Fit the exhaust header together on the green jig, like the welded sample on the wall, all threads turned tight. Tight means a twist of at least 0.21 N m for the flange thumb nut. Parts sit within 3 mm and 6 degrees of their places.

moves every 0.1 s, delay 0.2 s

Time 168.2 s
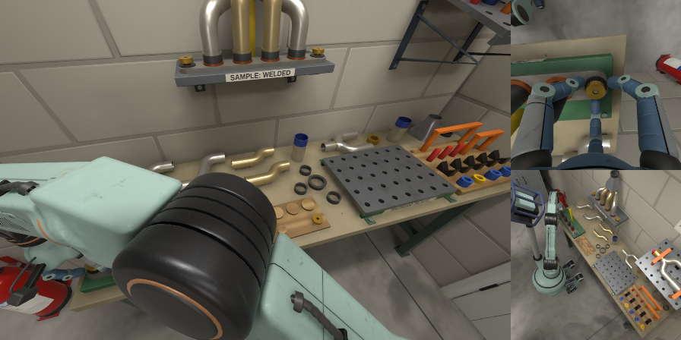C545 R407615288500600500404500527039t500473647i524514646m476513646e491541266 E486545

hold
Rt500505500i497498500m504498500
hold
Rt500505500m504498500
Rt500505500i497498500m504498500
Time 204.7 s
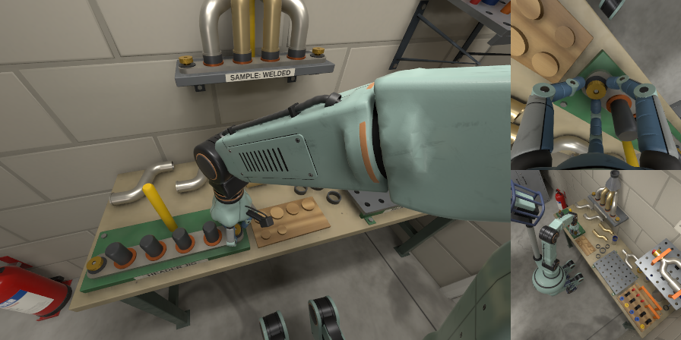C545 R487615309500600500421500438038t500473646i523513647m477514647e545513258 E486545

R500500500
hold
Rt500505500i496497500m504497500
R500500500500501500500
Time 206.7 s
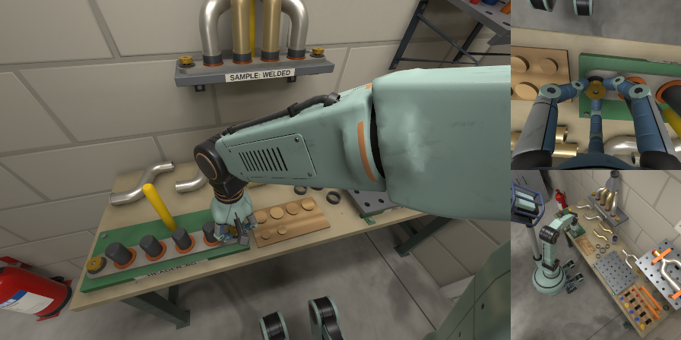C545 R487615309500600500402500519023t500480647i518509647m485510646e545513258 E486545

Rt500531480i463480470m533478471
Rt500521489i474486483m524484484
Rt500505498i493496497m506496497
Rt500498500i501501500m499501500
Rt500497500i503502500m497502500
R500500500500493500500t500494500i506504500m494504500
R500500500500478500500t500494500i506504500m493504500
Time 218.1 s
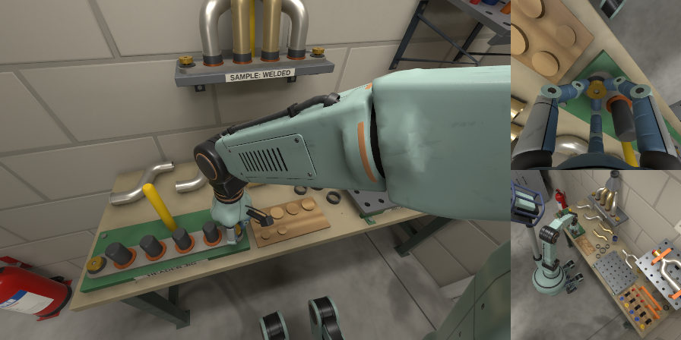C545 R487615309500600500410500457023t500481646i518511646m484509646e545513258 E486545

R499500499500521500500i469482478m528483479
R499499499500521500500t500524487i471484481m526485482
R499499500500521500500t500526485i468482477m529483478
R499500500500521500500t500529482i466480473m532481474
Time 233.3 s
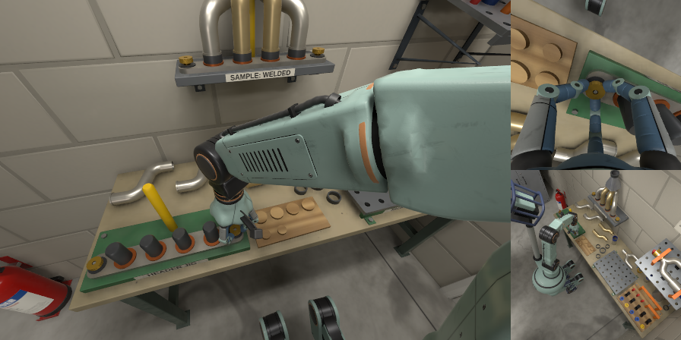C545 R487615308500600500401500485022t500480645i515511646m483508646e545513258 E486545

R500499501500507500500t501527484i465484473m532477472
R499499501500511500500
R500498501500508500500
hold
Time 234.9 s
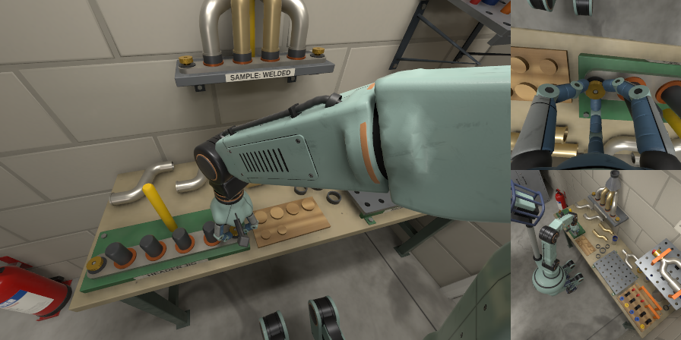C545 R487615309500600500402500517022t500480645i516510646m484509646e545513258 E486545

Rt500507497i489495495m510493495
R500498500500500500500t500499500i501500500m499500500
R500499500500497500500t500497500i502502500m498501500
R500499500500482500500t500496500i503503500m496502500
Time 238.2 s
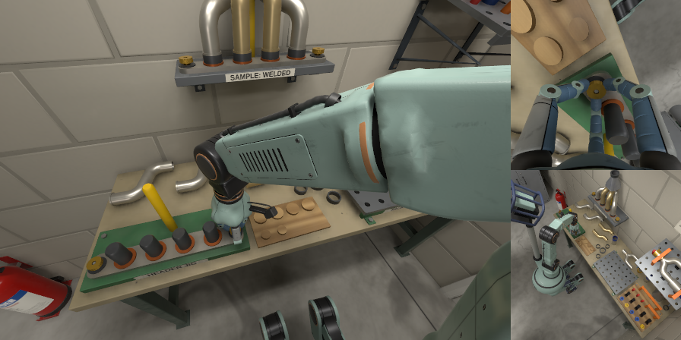C545 R487615309500600500429500430023t500481646i518510646m484510646e545513258 E486545

R500500499500520500500t500529483i466481474m532480474
R500499499500521500500t500530482i464482472m532478473
R500500499500517500500i462484471m530476473
R500500498500509500500i461486472m528475474
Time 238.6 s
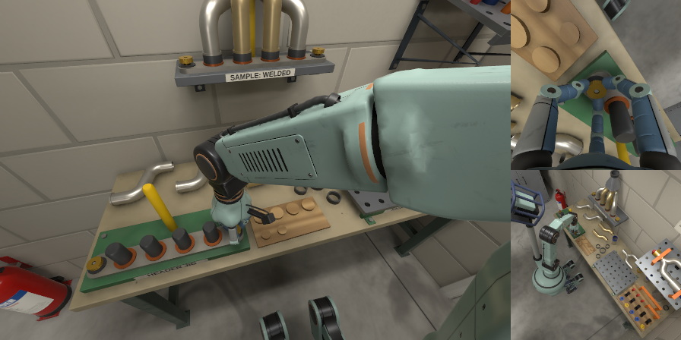C545 R487615309500600500414500450023t500481646i520506646m488513645e545513258 E486545

Ri460488472m526473474
hold
Ri459489472m526472474
R500500498499504500500
R500500498499510500500i458490471m525471473
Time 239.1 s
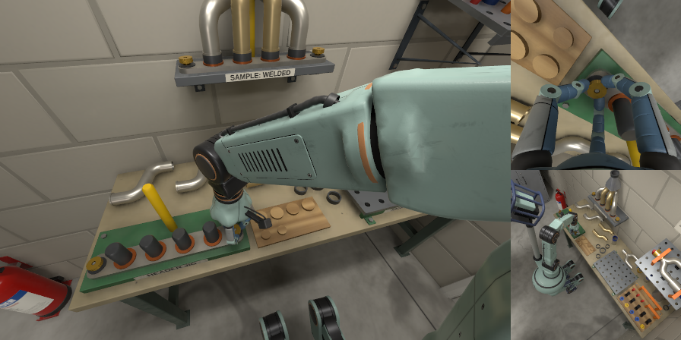C545 R487615309500600500410501456023t500481646i521505646m488513645e545513258 E486545

R500499498500511501500
Rt501530482i459492472m525469473
Rt501530481m526468472
R499499500500501500500
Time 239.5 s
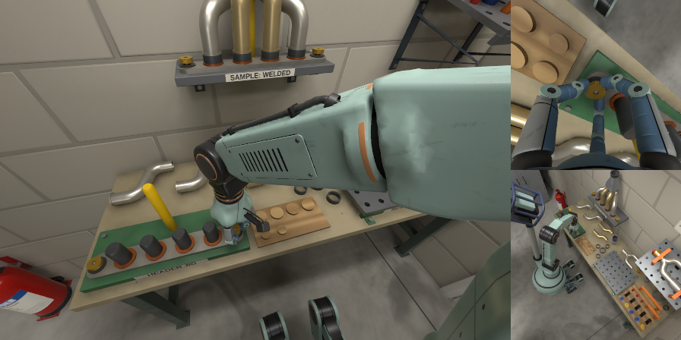C545 R487616309500600500406500466022t500481646i519505645m487514645e545513258 E486545

Rt501530481i460493472m526467471
hold
R499499500500504500500t501530481i460494472m526466471
R499499501500509500500
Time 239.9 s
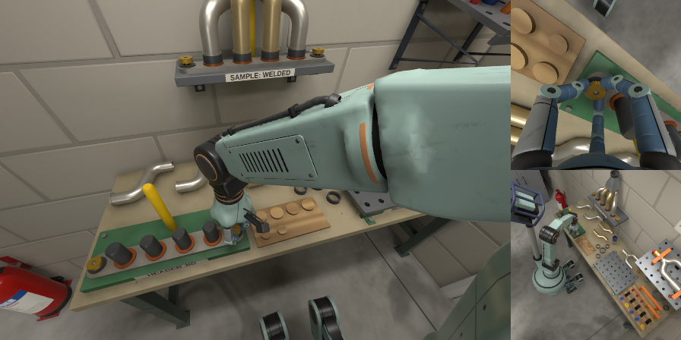C545 R487616309500600500406500466022t500481646i518506645m486513645e545513258 E486545

R499499501500510500500
Rt501530482i459495473m525465471
Rt501530481i460494473
Rt501531481i465485474m528471471
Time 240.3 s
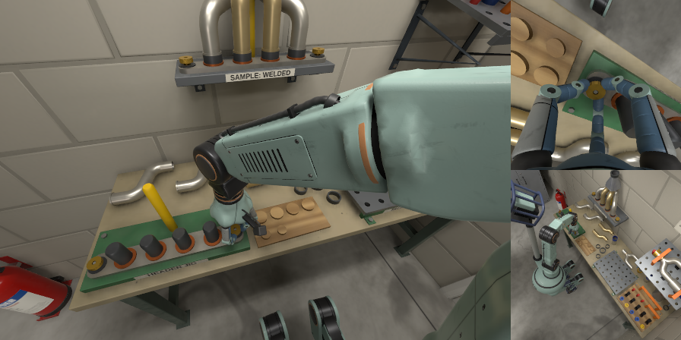C545 R487615309501600500403501475022t500481646i514513645m483508645e545513258 E486545

Rt500528482i470474473m535499479
Ri474473475m525506489
Rt500514493i484486490m513503496
Rt500501500i499502500m500499500
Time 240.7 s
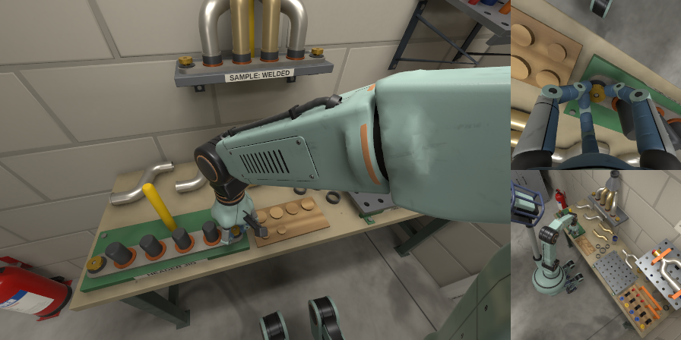C545 R488616308501600500403501475019t500485645i511516644m490485635e545513258 E486545

Rt500498500i500503500m498501500
Rt500497499i501504499m496502500
Rt500493499i507503499m489509504
Rt500491499i512499500m487516508
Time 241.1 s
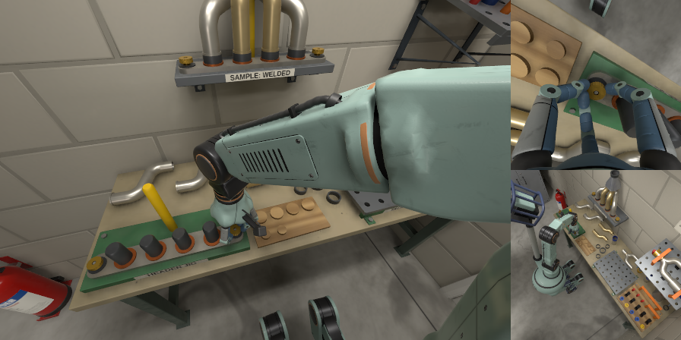C545 R487615309501600500403501476025t500479646i512519645m488486635e545513258 E486545

Rt500491500i510497501m489522509
Rt500496501i506496501m491520507
Ri503497501m497513504
Rt500501501m499507502
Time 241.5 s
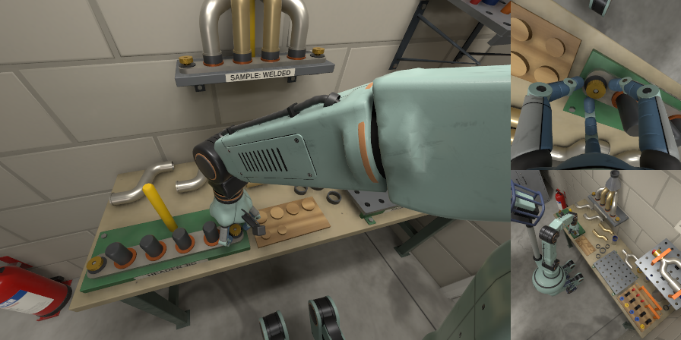C545 R487615309500600500403500476040t500470646i523516646m475507645e545513258 E486545

Rm501503501
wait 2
Rt500502499i498498499m503499499
Rt500507498i492495497m509495497
Rt500503500i497498500m504498499
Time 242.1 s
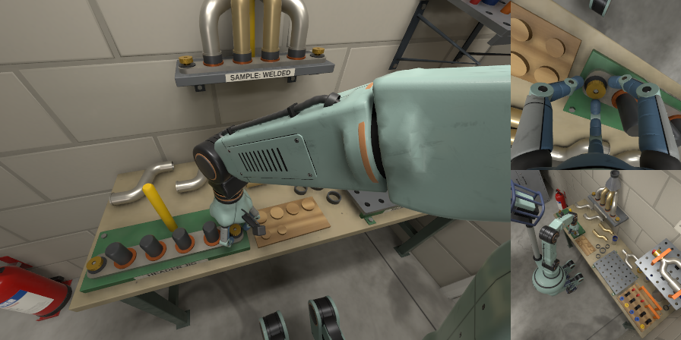C545 R487615309500600500403500476041t500471646i525514646m475514646e545513258 E486545

R500500500500497500500t500506498i492496498m509495497
R500500500500485500500t500497501i504502502m496503502
R500500500500472500500
R500500500500466500500m494504502
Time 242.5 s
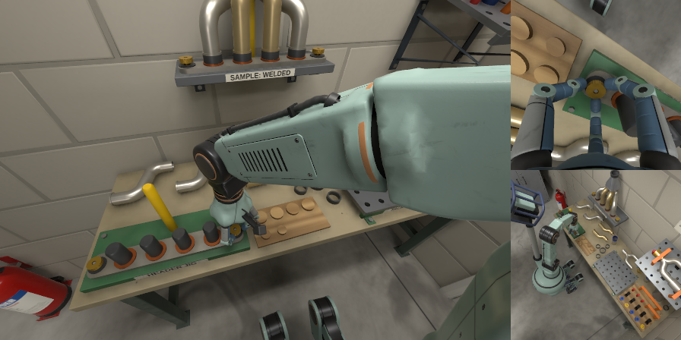C545 R487615309500600500406500466029t500476645i519512645m481510645e545513258 E486545

R500500500500467500500
R500500500500480500500
R500500500500493500500
hold
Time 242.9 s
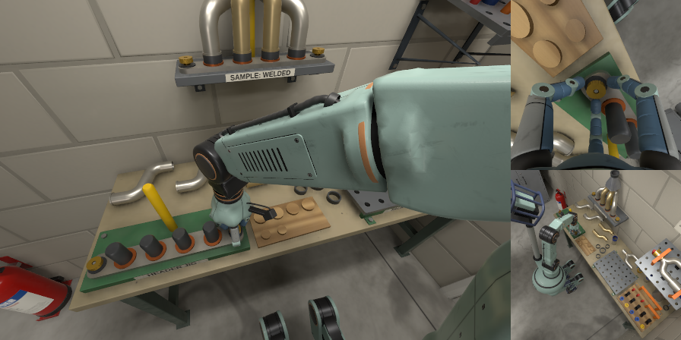C545 R487615309500600500428500430039t500473646i524514646m476514647e545513258 E486545

hold
Rt500504500i496498500m505497500
hold
Rt500504500i496498500
Rt500504500i496498500m505497500
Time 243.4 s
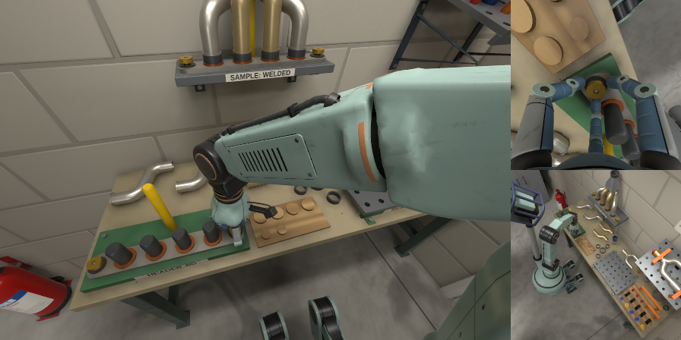C545 R487615309500600500429500429033t500476646i522512647m479512647e545513258 E486545

Rt500504500i496498500m505497500
Rt500504500i496497500m505497500
Rt500505498i493496496m507496496
Rt500516492i478487487m521488486
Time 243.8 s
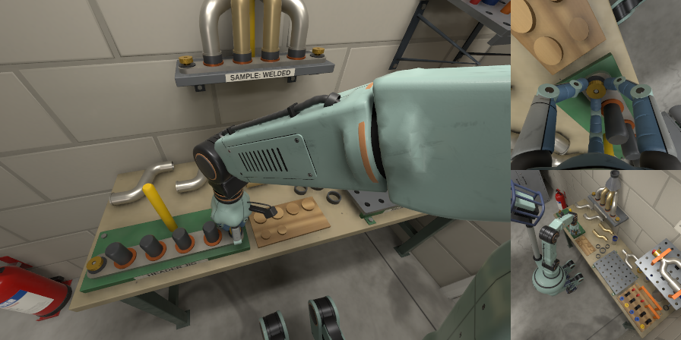C545 R487615309500600500429500430026t500479647i519511647m483510648e545513258 E486545

Rt500527484i467481475m533481474
R500500500t500529482i464479471m536480470
R500500500500502500500m535480471
R500499500500509500500i466479472
R500499500500517500500
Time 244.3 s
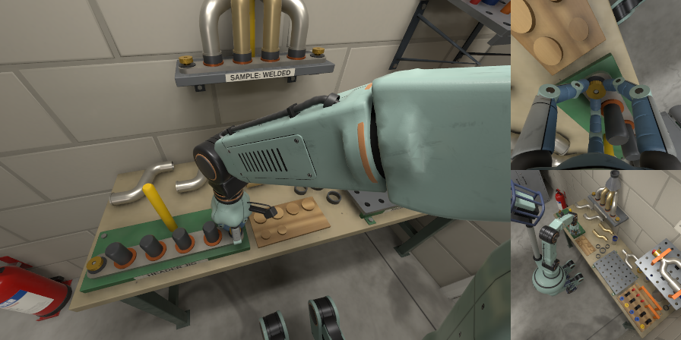C545 R487616309500600500429500430022t500481645i517510646m484509646e545513258 E486545

R500499500500521500500i465480472
R500499500500520500500
R500499499500513500500i462484472m531477473
hold
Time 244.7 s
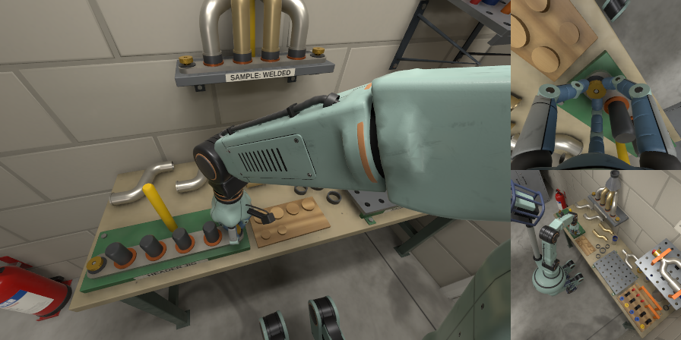C545 R487615309500600500414500450022t500481645i520506646m487512645e545513258 E486545

Ri460487472m528475473
hold
R501499499500502500500i460488472m528474473
R501499499500506500500
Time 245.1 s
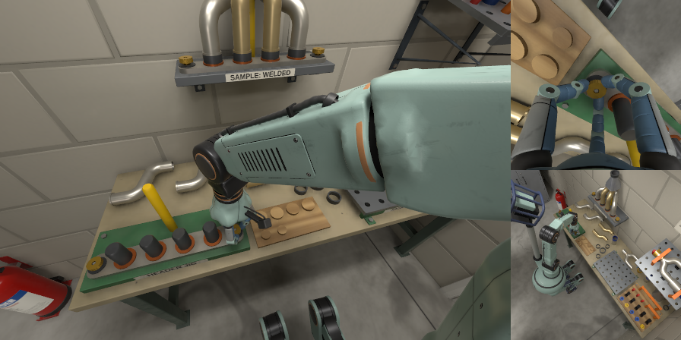C545 R487615309500600500410500456022t500481645i520505646m488512645e545513258 E486545

R501499499500510500500i459489472m527473473
R500499498500508500500
Rt501528483i458491471m526471473
hold
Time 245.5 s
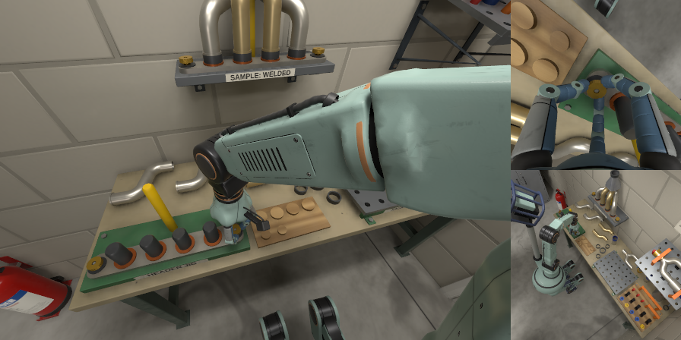C545 R487615309500600500406500465022t500481645i521505646m489513645e545513258 E486545

Rt501528483i458492471m525470473
Rt501522488i465490478m523477479
Rt500508496i488497495m508492495
Rt500499500i501500500m499500500
Rt500497500i502502500m497501500
R501500499t500496500i504503500m496502500
Rt500493500i505507500m489502500
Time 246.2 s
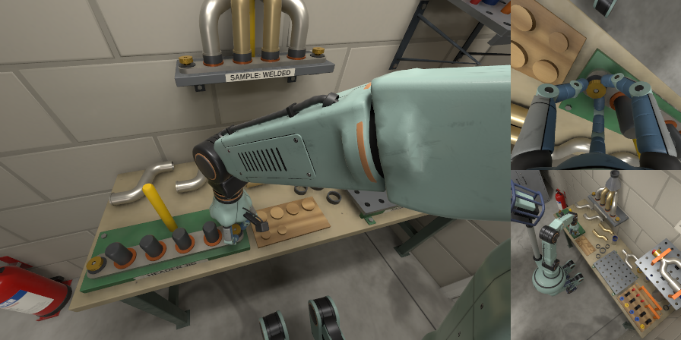C545 R487615309500600500406500465028t500478646i522505646m486515646e545513258 E486545

R500500500t500493500i503507500m488502500
Rt500496501i501506501m492500501
Rm497499501
hold
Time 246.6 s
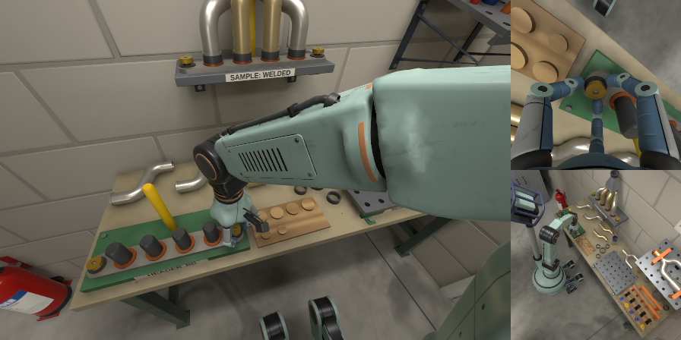C545 R487615309500600500406500466042t500470646i526512646m475516646e545513258 E486545

Ri499501500
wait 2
R500495500t500495500i505503500m495502500
R501489501500501500500
R506482504500503500500
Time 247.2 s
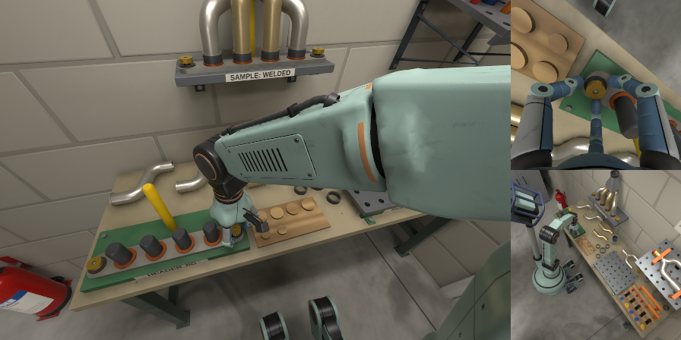C545 R487615309500600500406500466045t500469647i526515647m474515647e545513258 E486545

R513479510500506500500
R525484520500511500500
R535493528500515500500
R540499532500518500500
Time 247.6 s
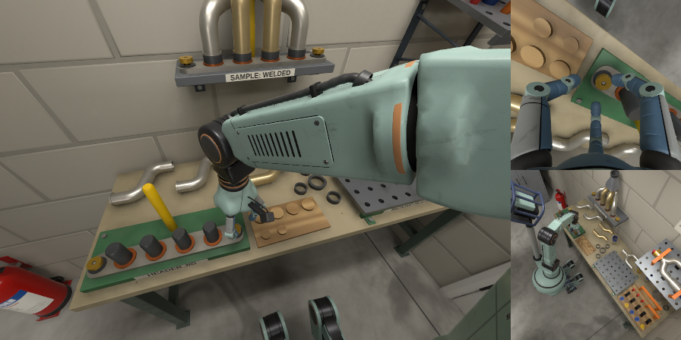C545 R493607314500600500403500475053t500466647i530517647m470517647e548512255 E486545

R540500533500518500500
R542501534501517499500
R542503533501517499500
R541504533501517499500
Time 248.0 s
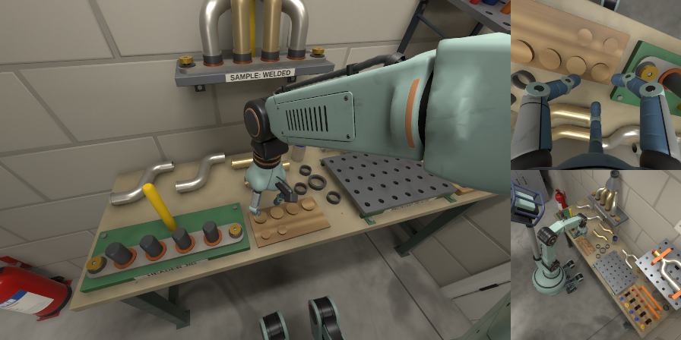C545 R511607328499600500400499502053t500466647i530517647m470517647e548512256 E486545

R541505533500517499500
R541506533500518499500
R540508532500518499500
R532513526501514499500
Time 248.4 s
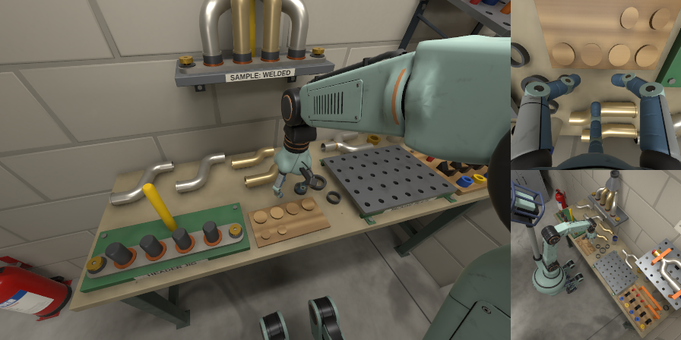C545 R529609342500600499404500528053t500466647i530517647m470517647e546514263 E486545

R522519518501510500500
R511518509
R503513503
R500507499
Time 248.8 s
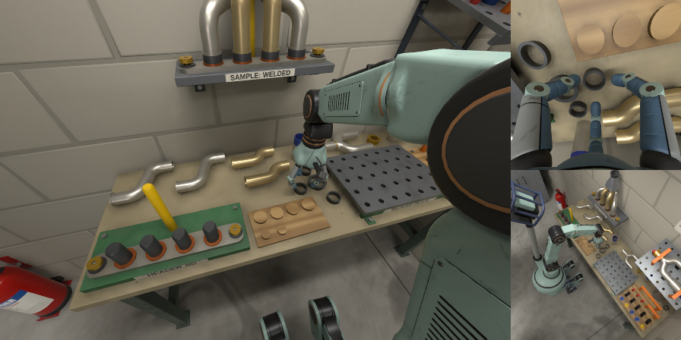C545 R539615351499600500410500543053t500466647i530517647m470517647e546518271 E486545

hold
R500500500
hold
hold
hold
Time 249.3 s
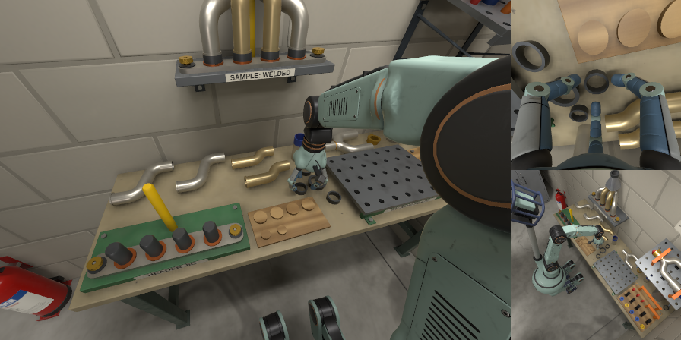C545 R539617350500600500410500543053t500466647i530517647m470517647e546518272 E486545

hold
R499506500
R499512501
R500515501
R500513500
R500508500
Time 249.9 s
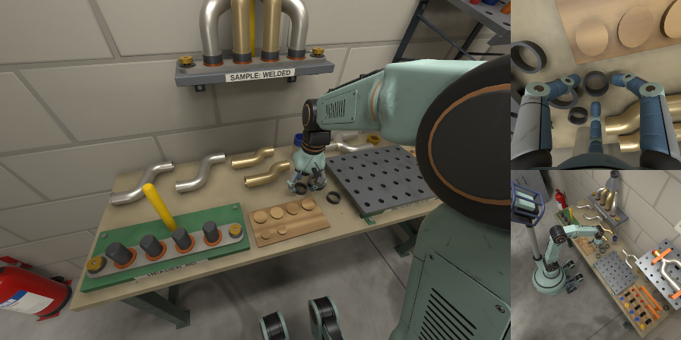C545 R539620351500600500410500543053t500466647i530517647m470517647e546519274 E486545

hold
R500500500
hold
Rt500505500i495498500m505497500
hold
Rt500505500i495497500
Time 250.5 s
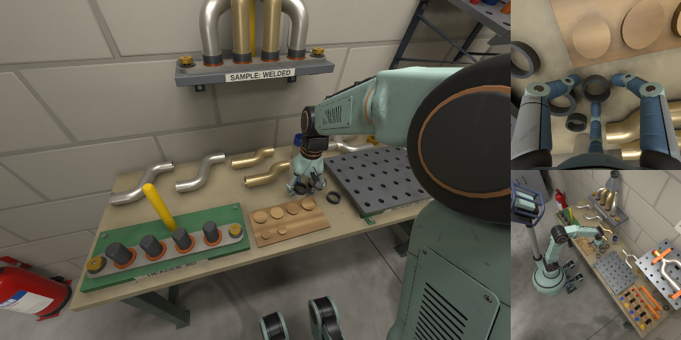C545 R539623351500600500410500543053t500466647i530517647m470517647e546519275 E486545

Rt500505500i495497500m505497500
Rt500505500i496497500m505497500
Rt500501500i499500500m502499500
Rt500506498i492495497m508496497
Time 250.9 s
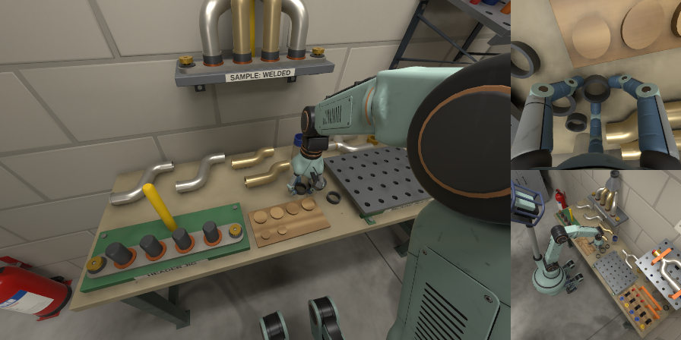C545 R539623351500600500410500543041t500472647i525514647m476514647e546519275 E486545

Rt500513495i484491493m516491493
Rt500518493i478487489m521488489
hold
Rt500516493i480488490
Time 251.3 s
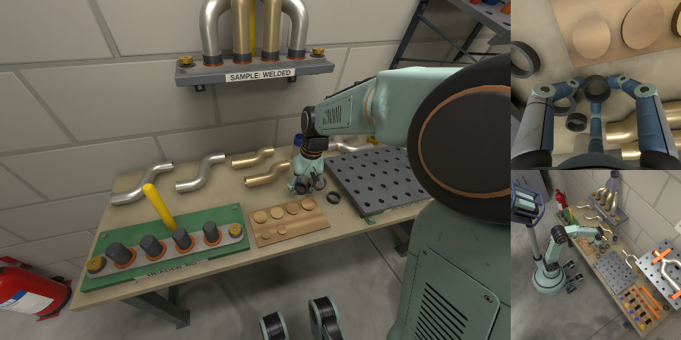C545 R539623351500600500410500543037t500473647i523513647m477513647e546519275 E486545

hold
Rm519488490
R500499500
R500494500
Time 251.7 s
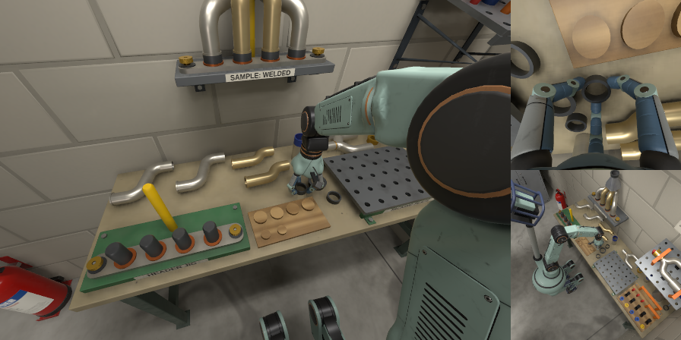C545 R539623351500600500410500543037t500474646i523513646m478513646e546519275 E486545

R498488499
R490481492
R480475483
R469475475500498500500
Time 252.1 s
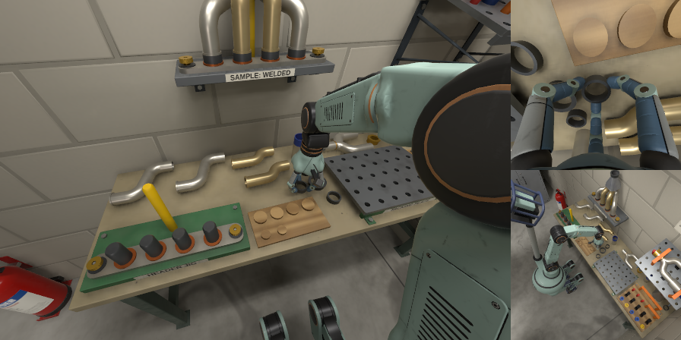C545 R537618349500600500410500543037t500474646i523513646m478513646e546518271 E486545

R462479470
R458482467500498500500
R458483467500497500500
R457484466500497501500
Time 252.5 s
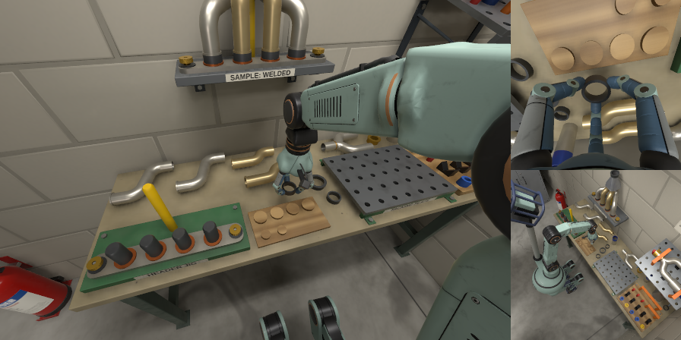C545 R522609337500600501409500540037t500474646i523513646m478513646e546513260 E486545

R457485467499498501500
R456485466499498501500
R455487467499497501500i479489490
R455488467499497501500
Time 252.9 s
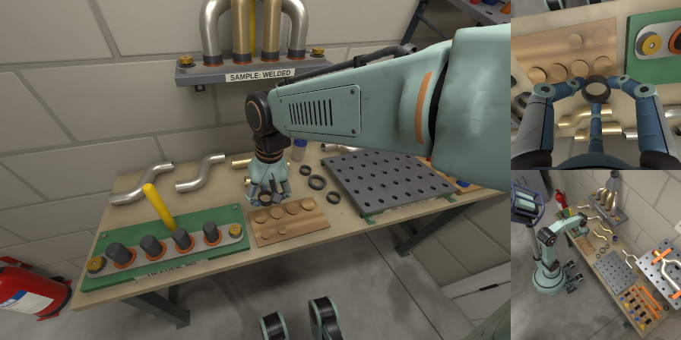C545 R503602322500600502407500537037t500474646i523513646m478513646e549511253 E486545

R455489467500498501500
R455490467500498501500
R454492467499498501500
R453494468499498501500
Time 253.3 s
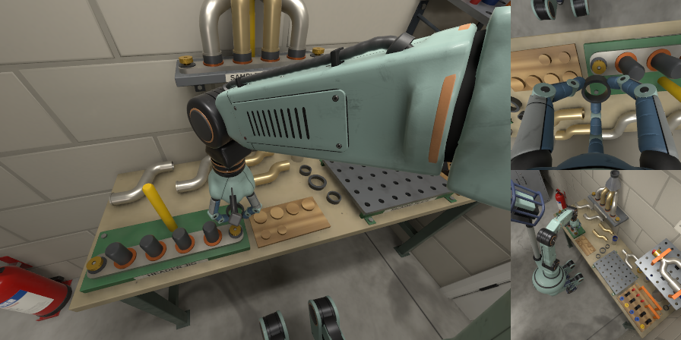C545 R484597308500600502406499534037t500474646i523514646m478513646e549512254 E486545

R452495470500498501500
R450496473500497501500
R448497477
R445498483499498501500
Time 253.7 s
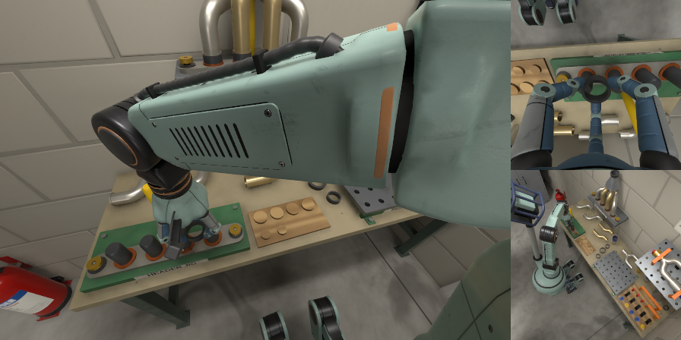C545 R463594295500600503405499530037t500474646i523514646m478513646e541513259 E486545

R444498488498498500500
R443500495498498500500
R445502501
R453506505499498501500
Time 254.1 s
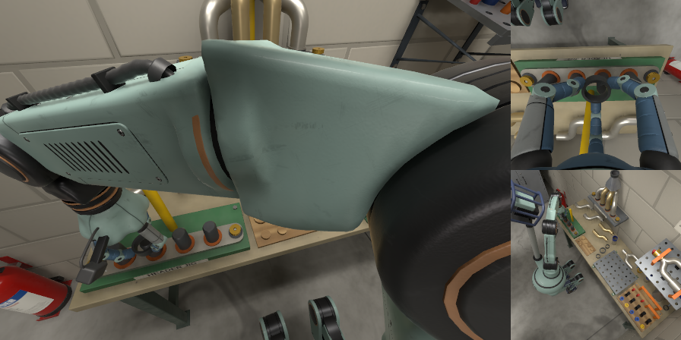C545 R439593290500600501404500528037t500474646i523514646m478513646e521520263 E486545

R462510507
R478511506
R493511502500500500500
R500506500
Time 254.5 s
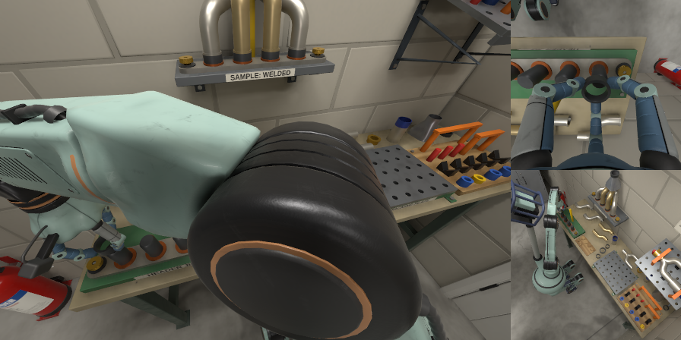C545 R422597292500600500403500526037t500474646i523514646m478513646e505529266 E486545

hold
R500500500500500501500
hold
hold
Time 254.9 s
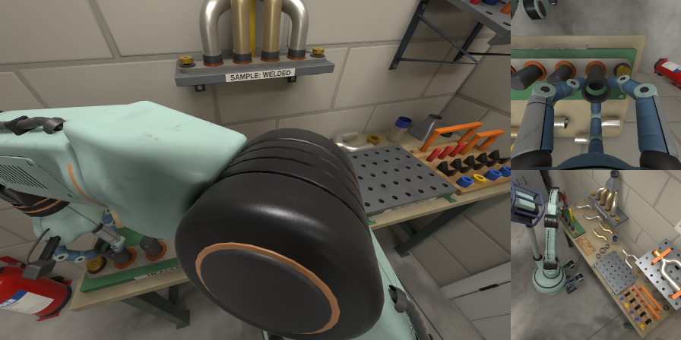C545 R422599292500600500403500526037t500474646i523514646m478513646e505530266 E486545

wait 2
R500502501
R500504501
R500507500
R501510500
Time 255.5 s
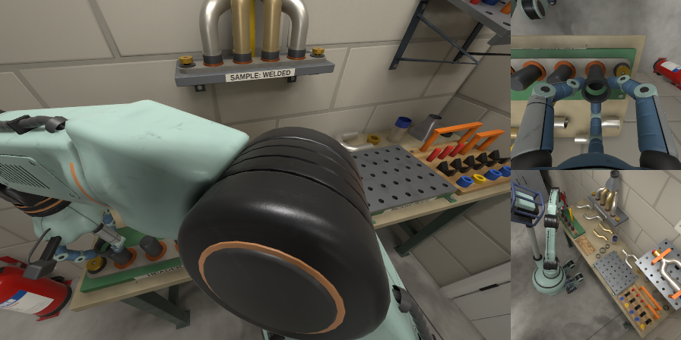C545 R422599292499600500403499526037t500474646i523514646m478513646e505530266 E486545

R500516500
R500520500
R500524501
R500524501
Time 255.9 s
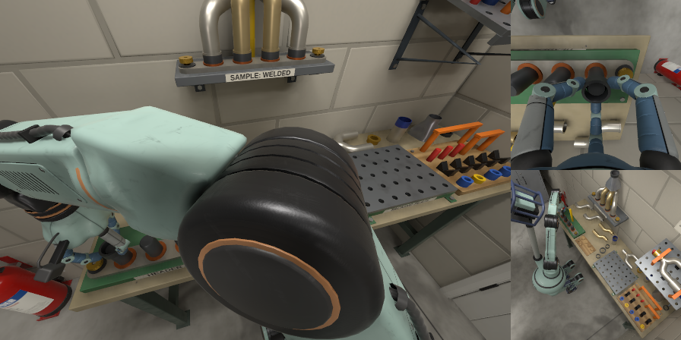C545 R422605292499600500403499526037t500474646i523514646m478513646e505530267 E486545

R500519501
R500512501
R500505501
R500501501
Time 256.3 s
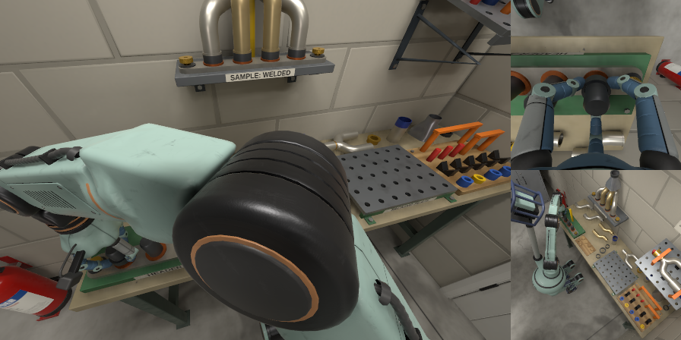C545 R422614292500600500403500526037t500474646i523514646m478513646e503531267 E486545

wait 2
R500500501t500508497i489494496m510494496
Rt500501500i499500500m501500500
Rt500498500i502501500m498501500
Rt500496500i503502500m496502500
Rt500494500i504503500m494503500
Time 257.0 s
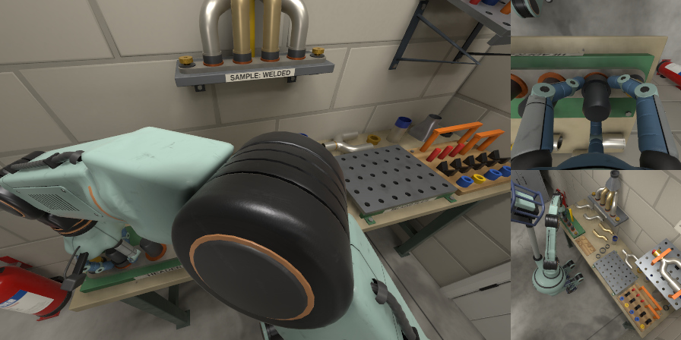C545 R422615292499600500403499526040t500472647i525514647m477514647e503531268 E486545

Rt500495500i504503500
Ri502501500
hold
hold
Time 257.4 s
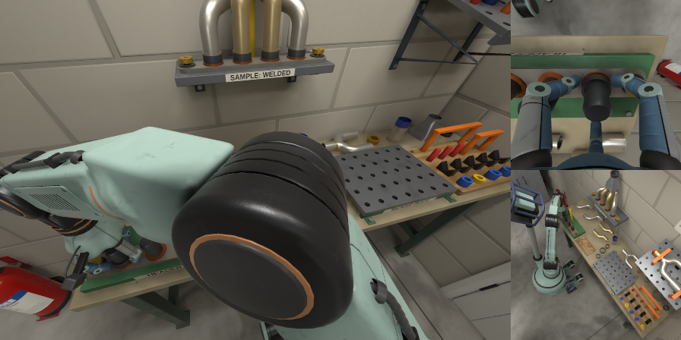C545 R422615292499600500403499526052t500466647i529517647m471517647e503531268 E486545

hold
R500495499i501501500m499500500
R500488499
R500478500
R501470500
R508468498500499500500
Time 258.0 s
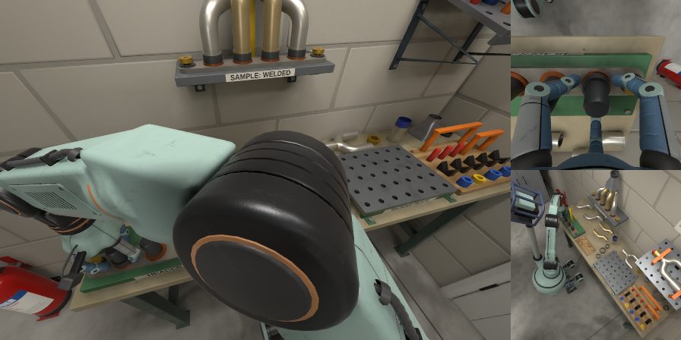C545 R422611292499600500403499526053t500466647i530517647m470517647e504531267 E486545

R517471495501498500500
R532479493502496500500
R546487492502494500500
R553493495502493500500
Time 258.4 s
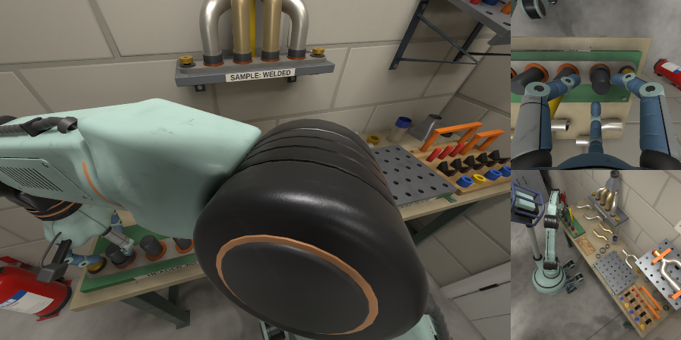C545 R427598291499600501403499524053t500466647i530518647m470517647e513524264 E486545

R554498501502493499500
R552501508502493498500
R550501515501494498500
R548501521501495498500
